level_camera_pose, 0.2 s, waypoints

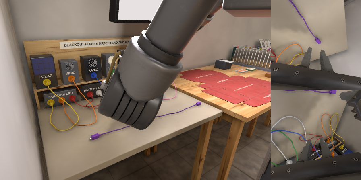R -51 284 740, -66 75 -1, -55 -49 -68, 25. L -102 321 573, -42 90 -11, -12 -18 -98, 25. Base. Camera 437, 1 38 93, 100 -2 0
R487571435434575499445451432025 L475580393458590489488482402025 B500500500

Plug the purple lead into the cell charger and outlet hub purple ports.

R493573437436576506438453437025 L474581393457589488494483402025
